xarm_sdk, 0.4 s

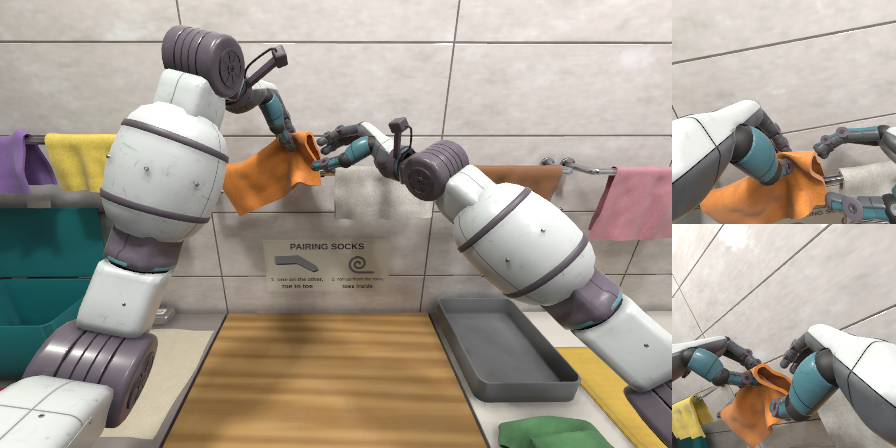R 883 27 1345, 28 91 -29, 90 -15 42, 57, tips 21 19 153, 30 97 155, 6 97 155. L 902 103 1372, 43 -37 -83, -90 -17 -39, 2, tips 21 -44 153, 30 -66 154, 6 -66 154. Base. Head 0 22. Camera 222 0 1449, 93 0 -37, 0 -100 0
right.set_servo_cartesian([883.3, 26.9, 1344.7, 124.8, -59.4, 131.9])
right.set_gripper_position(409)
right.move_thumb(21.1, 19.1, 153.3)
right.move_index(30.1, 96.6, 155.0)
right.move_middle(5.8, 96.9, 154.6)
left.set_servo_cartesian([902.2, 103.4, 1371.7, -154.7, -23.9, -90.1])
left.set_gripper_position(14)
left.move_thumb(21.2, -43.7, 152.7)
left.move_index(29.8, -66.4, 153.9)
left.move_middle(5.8, -65.8, 153.6)
base.move(0.0, 0.0, 0.0)
head.move(0.0, 22.0)

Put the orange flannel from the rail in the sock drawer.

right.set_servo_cartesian([890.5, 49.3, 1337.5, 124.7, -59.4, 131.8])
right.set_gripper_position(410)
right.move_thumb(21.3, 18.7, 153.3)
right.move_index(30.1, 96.3, 155.1)
right.move_middle(5.8, 96.4, 154.6)
left.set_servo_cartesian([901.9, 103.5, 1371.6, -154.7, -23.9, -90.1])
left.set_gripper_position(0)
left.move_thumb(22.4, -51.3, 150.8)
left.move_index(29.6, -62.1, 152.4)
left.move_middle(6.1, -65.0, 153.0)
base.move(-0.1, 0.0, 0.0)
